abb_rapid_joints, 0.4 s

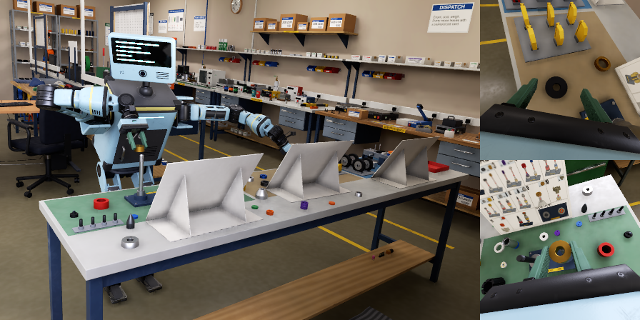R joints 148 52 -106 121 -113 72 74, 565 -229 1054, 68 0 -73, 0 -100 -1, 39. L joints 123 82 -107 73 -126 54 68, 507 779 889, 35 59 -73, 87 -50 1, 84. Torso joints 378. Base. Camera 2041 -895 1438, -75 61 -25, 61 79 9
T_ROB_R: MoveAbsJ [147.9,52.3,-106.0,121.0,-112.6,71.7,74.1], vmax, fine, tool0;
T_ROB_R: g_MoveTo 39.2;
T_ROB_L: MoveAbsJ [123.0,82.1,-107.0,73.0,-125.6,54.1,67.9], vmax, fine, tool0;
T_ROB_L: g_MoveTo 84.0;
Set_torso [377.6];
Set_base [0.0,0.0,0.0];

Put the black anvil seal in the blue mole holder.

T_ROB_R: MoveAbsJ [144.4,50.8,-106.5,118.0,-115.9,69.3,74.1], vmax, fine, tool0;
T_ROB_R: g_MoveTo 29.4;
T_ROB_L: MoveAbsJ [115.3,76.6,-108.6,62.0,-122.1,44.2,68.4], vmax, fine, tool0;
Set_base [0.2,0.2,0.0];
